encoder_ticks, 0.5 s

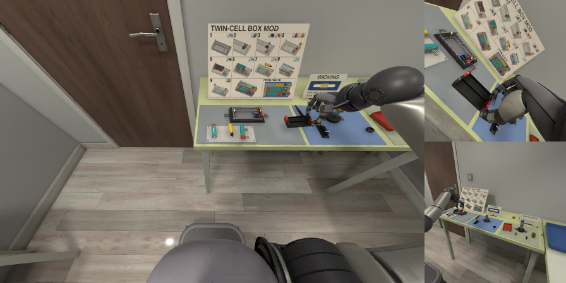R joints 151 85 52 114 -95 -77 27, 456 -319 125, 1 -3 -100, 100 1 1, 24, tips 13 14 104, 13 63 105, 5 38 53, -8 36 47. Torso joints 595. Base. Camera 120 0 456, 58 1 -81, 1 -100 0
3765,3018,2642,3340,969,1176,2356,24,13,14,104,13,63,105,5,38,53,-8,36,47,595,0,0,2048

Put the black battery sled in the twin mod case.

3766,3018,2643,3341,970,1175,2357,9,14,31,101,15,46,101,5,38,53,-8,36,47,595,-15,13,2048
